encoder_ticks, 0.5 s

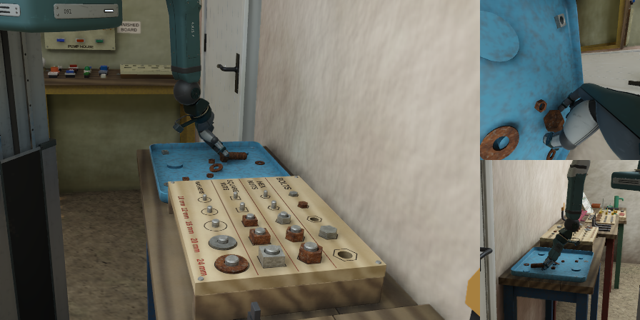R joints -67 85 91 -34 -74, 288 474 30, 67 11 -73, -50 79 -34, 32, tips 15 14 124, 15 80 126, 6 43 74. Torso joints 906. Base. Camera 817 -826 486, -32 89 -32, 93 36 5
1282,3014,3088,1661,1204,32,15,14,124,15,80,126,6,43,74,906,0,0,2048

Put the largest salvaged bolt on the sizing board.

1282,3021,3081,1661,1204,24,15,19,124,15,73,125,6,43,74,906,0,0,2048
